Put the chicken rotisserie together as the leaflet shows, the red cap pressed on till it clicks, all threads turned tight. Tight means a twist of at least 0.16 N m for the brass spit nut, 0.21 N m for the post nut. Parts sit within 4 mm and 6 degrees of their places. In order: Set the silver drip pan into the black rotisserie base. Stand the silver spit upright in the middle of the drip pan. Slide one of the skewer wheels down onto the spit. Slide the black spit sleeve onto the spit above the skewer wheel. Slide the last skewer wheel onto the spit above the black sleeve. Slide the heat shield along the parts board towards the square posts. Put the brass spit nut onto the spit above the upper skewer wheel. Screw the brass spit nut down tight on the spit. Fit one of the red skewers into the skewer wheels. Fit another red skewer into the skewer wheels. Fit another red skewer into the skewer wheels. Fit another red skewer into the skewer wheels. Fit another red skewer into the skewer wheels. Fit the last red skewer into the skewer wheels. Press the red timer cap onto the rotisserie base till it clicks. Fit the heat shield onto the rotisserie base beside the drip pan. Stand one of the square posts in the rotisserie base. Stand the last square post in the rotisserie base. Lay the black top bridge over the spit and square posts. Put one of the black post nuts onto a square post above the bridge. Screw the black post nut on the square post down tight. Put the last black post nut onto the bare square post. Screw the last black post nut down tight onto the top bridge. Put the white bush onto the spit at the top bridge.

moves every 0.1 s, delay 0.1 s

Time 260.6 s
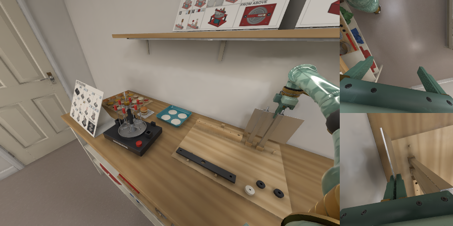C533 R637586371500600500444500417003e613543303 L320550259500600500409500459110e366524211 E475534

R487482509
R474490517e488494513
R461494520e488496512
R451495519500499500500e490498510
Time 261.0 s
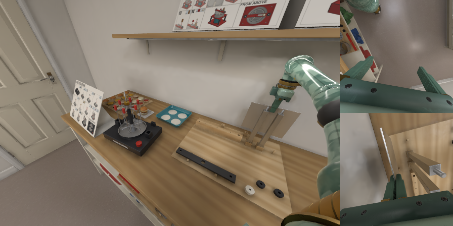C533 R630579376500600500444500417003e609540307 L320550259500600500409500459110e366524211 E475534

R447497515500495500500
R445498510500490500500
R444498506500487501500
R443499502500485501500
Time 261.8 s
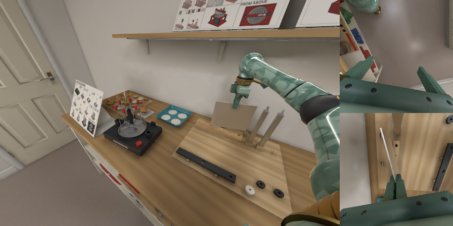C533 R582578382500600500473501404003e603541313 L320550259500600500409500459110e367524211 E475534

R445497487500484501500
R446496484500485500500
R446494481500485500500
R447492479500484501500
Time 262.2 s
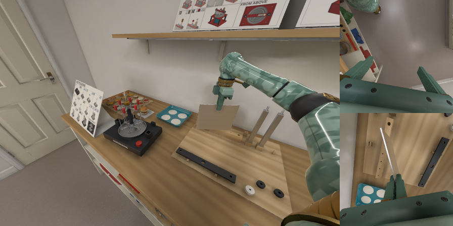C533 R559577376500600501495501400003e599541317 L320550259500600500409500459110e367524211 E475534

R449490476499485501500
R451488473499486500500
R454486471500490500500
R457483469500495501500
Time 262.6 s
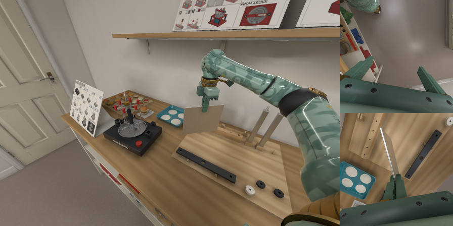C533 R537573366500600500516500401003e592538321 L320550259500600500409500459110e367524211 E475534

R463481469500498501500
R469480472
R478482478
R487485486
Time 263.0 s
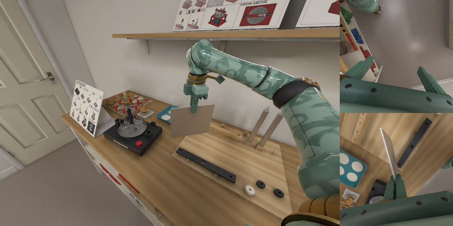C533 R522566354500600501519501402003e586532324 L320550259500600500409500459110e367524211 E475534

R494491493
hold
hold
hold
hold
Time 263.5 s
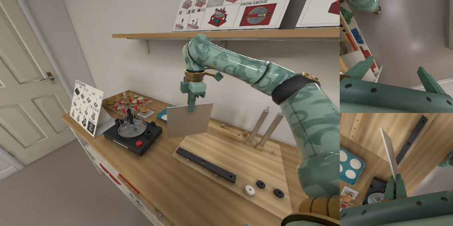C533 R520563351500600500519500402003e584529324 L320550259500600500409500459110e367524211 E475534

B501502498
B504504494
B507507490
B509510486
B511514482
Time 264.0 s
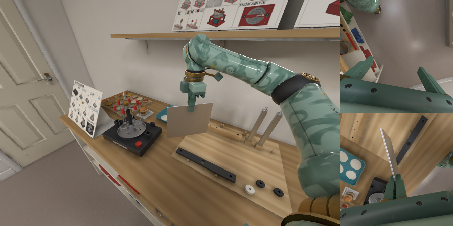C533 R520563351499600500519500402003e584529324 L320549259500600500409500459110e366524211 E475534

B514517479
B517519475
B519521471
B521523468
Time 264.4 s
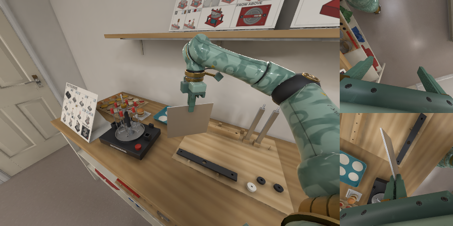C533 R520563351499600500519500402003e584529324 L320550259500600500409500459110e366524212 E475534

B523525466
B525527463
B526529461
B527530459
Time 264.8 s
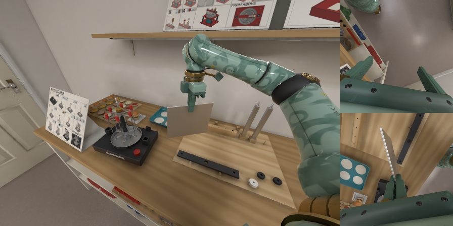C533 R520563351499600500519500402003e584529324 L320549259500600500409500459110e366524211 E475534

B528531458
B529532457
B530532456
B530532455
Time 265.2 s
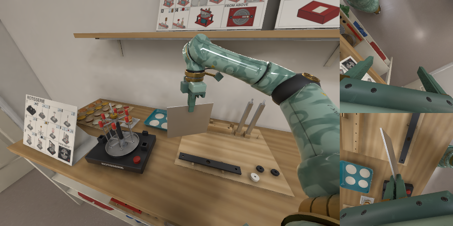C533 R520563351499600500519500402003e584529324 L320550259500600500409500459110e367524211 E475534

B530532456
B529532456
B529531457
B528531458
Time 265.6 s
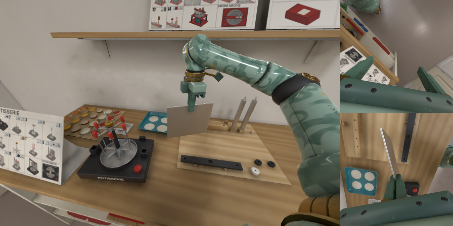C533 R520563351500600500519500402003e584529324 L320550259500600500409500459110e367524211 E475534

B527530460
B525528462
B524526465
B522524467
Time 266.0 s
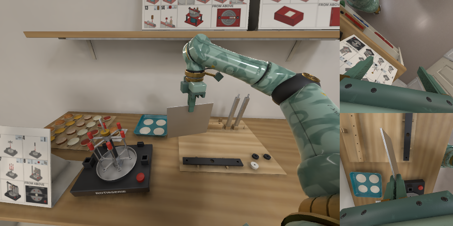C533 R520563351500600500519500402003e584529324 L320550259500600500409500459110e367524211 E475534

B520522469
B518520473
B516518477
B513515480
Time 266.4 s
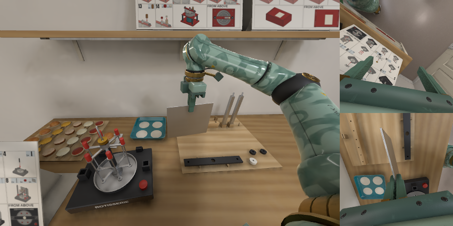C533 R520563351500600500519500402003e584529324 L320550259500600500409500459110e367524211 E475534

B510512484
B508509488
B505506492
hold
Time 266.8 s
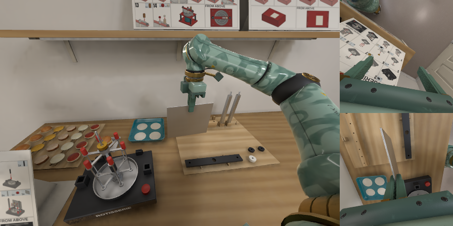C533 R520563351500600500519500402003e584529324 L320550259500600500409500459110e367524211 E475534

hold
hold
hold
hold
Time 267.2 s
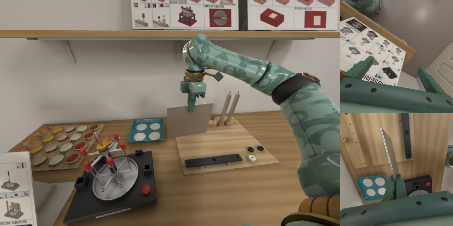C533 R520563351500600500519500402003e584529324 L320550259500600500409500459110e366524211 E475534

hold
hold
R491494496
R478490493
